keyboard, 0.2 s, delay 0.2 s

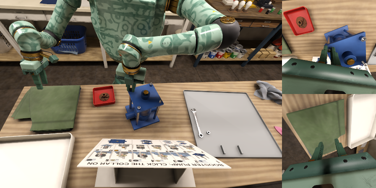R -413 489 387, -7 94 -33, 11 -33 -94, 38. L -8 469 369, 1 100 0, 98 0 -21, 12. Base. Camera 660, 6 81 59, 100 -8 0

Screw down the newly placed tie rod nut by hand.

L> w1 e24 j1 x12
